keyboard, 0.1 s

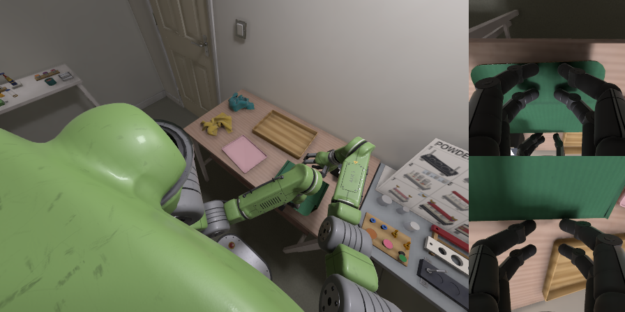R 372 675 391, -23 93 28, -82 -34 46, 28, tips 19 -20 146, 18 23 147, -18 23 147, -18 -23 147. L 232 662 231, 12 98 13, -73 0 68, 22, tips 18 20 146, 18 -18 146, -18 -18 146, -18 18 146. Base. Camera 761, 0 83 56, 100 0 0

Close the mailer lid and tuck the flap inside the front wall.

R> z2 L> z10
